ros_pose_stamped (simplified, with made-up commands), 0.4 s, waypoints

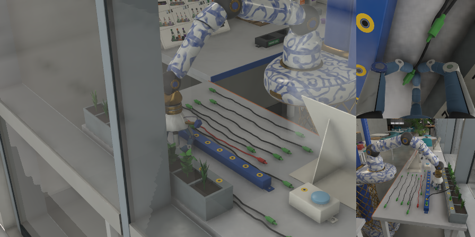R 637 0 -1, 3 17 -99, 99 -13 0, 12, tips 0 -15 132, 12 7 133, -11 8 130. Base. Camera 1569 1372 1013, -50 -73 -47, -81 58 -5
pose: {position: {x: 0.6365, y: 0.0002, z: -0.0012}, orientation: {x: -0.749, y: -0.657, z: -0.065, w: 0.055}}
gripper: {position: 0.0121}
thumb: {thumb_x: 0.0000, thumb_y: -0.0149, thumb_z: 0.1316}
index: {index_x: 0.0116, index_y: 0.0068, index_z: 0.1329}
middle: {middle_x: -0.0109, middle_y: 0.0084, middle_z: 0.1298}
base: {forward: 0.0000, left: 0.0000, turn_left: 0.000}

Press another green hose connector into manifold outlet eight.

pose: {position: {x: 0.6333, y: 0.0026, z: -0.0052}, orientation: {x: -0.749, y: -0.657, z: -0.065, w: 0.058}}
gripper: {position: 0.0111}
thumb: {thumb_x: 0.0000, thumb_y: -0.0185, thumb_z: 0.1329}
index: {index_x: 0.0052, index_y: 0.0030, index_z: 0.1329}
middle: {middle_x: -0.0155, middle_y: 0.0086, middle_z: 0.1329}
base: {forward: 0.0000, left: 0.0001, turn_left: 0.000}
